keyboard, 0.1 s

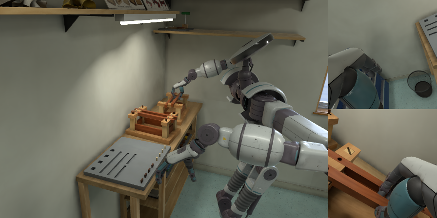R 139 732 2145, -3 100 0, -96 -3 29, 16, tips 21 39 153, 30 75 154, 6 76 154. L 69 654 863, 0 100 0, 100 0 2, 119, tips 22 14 152, 30 -130 154, 6 -130 154. Base. Camera 920, 1 37 93, 100 -2 0

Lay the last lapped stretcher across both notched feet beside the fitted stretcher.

R> f1 x15
